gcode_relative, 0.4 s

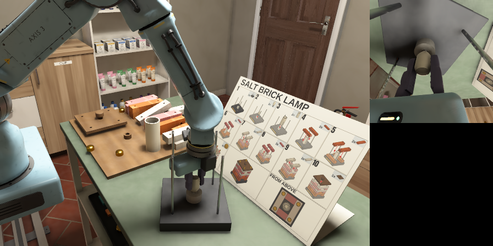R 478 -270 83, 0 0 -100, 100 -2 0, 25. Base. Camera 119 -720 544, 51 73 -46, 83 -56 2

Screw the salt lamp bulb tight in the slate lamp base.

G91 G1 X-2.3 Y-7.1 Z-0.4 A0.0 B0.2 C-32.1 S20.3
